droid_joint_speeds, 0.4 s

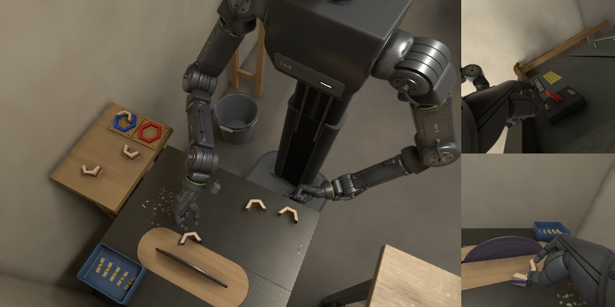R joints 20 24 -43 99 -1 -59 87, 553 -85 982, 26 43 -86, 89 -45 5, 9, tips 13 24 104, 13 55 106, 5 36 62, -8 34 55, -18 33 50. L joints -17 36 -51 79 19 37 -87, 272 121 820, 96 -14 -26, 14 99 0, 0, tips 28 -65 79, 24 -92 102, 4 -33 53, -8 -31 49, -19 -31 46. Torso joints 914. Base. Camera 691 181 1878, -39 -30 -87, -58 81 -2

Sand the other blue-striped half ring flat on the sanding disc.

[0.02, -0.01, -0.03, -0.09, 0.05, 0.11, -0.06, 0.90, 0.000, 0.000, 0.000, 0.000, 0.000, 0.000, 0.000, 0.000, 0.000, 0.000, 0.000, 0.000, 0.000, 0.000, 0.000, 0.00, 0.00, 0.00, 0.00, 0.00, 0.00, 0.00, 1.00, 0.000, 0.000, 0.000, 0.000, 0.000, 0.000, 0.000, 0.000, 0.000, 0.000, 0.000, 0.000, 0.000, 0.000, 0.000, 0.000, 0.000, 0.000, 0.000]
